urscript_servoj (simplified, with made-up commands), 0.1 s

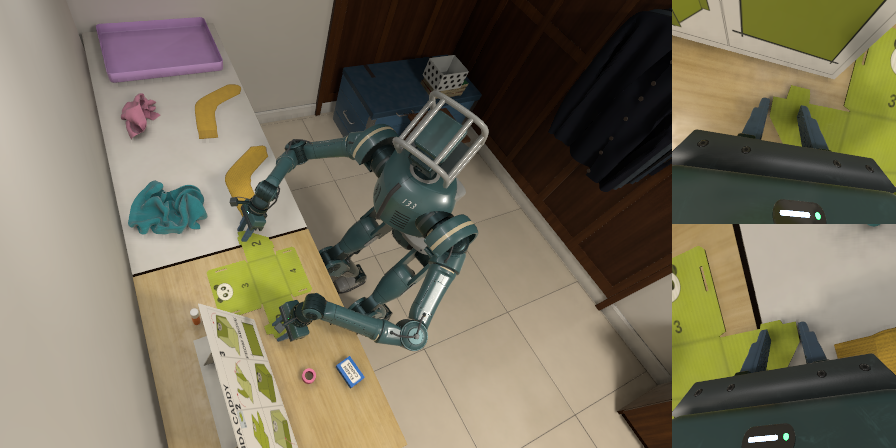R joints 46 41 -43 101 -134 86 50, 550 -231 18, 44 5 -90, -13 -98 -12, 40. L joints 64 33 -64 85 -122 75 39, 601 149 18, 39 -17 -91, -14 -98 12, 40. Torso joints 285. Base. Camera 866 494 1300, -42 -39 -82, -84 52 18
right: servoj([0.8020, 0.7205, -0.7580, 1.7713, -2.3428, 1.5031, 0.8651])
right: rq_move(162)
left: servoj([1.1198, 0.5716, -1.1188, 1.4765, -2.1328, 1.3117, 0.6793])
left: rq_move(162)
set_torso([0.285])
set_base([0.000, 0.000, 0.0000])

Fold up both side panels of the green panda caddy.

right: servoj([0.8098, 0.7146, -0.7518, 1.7775, -2.3332, 1.5110, 0.8720])
left: servoj([1.1239, 0.5692, -1.1106, 1.4862, -2.1221, 1.3154, 0.6887])
set_base([0.000, 0.000, 0.0002])
